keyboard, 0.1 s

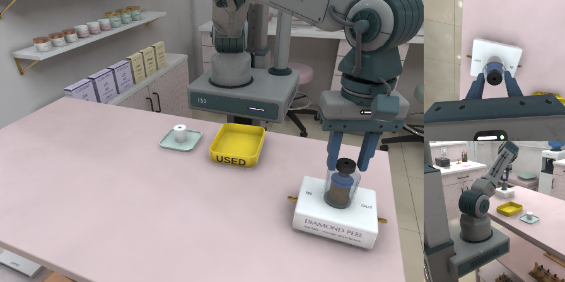R 216 306 398, 1 100 0, -99 1 11, 39. Base. Camera 445, -2 54 84, 100 4 0

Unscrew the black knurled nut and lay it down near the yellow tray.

> e11
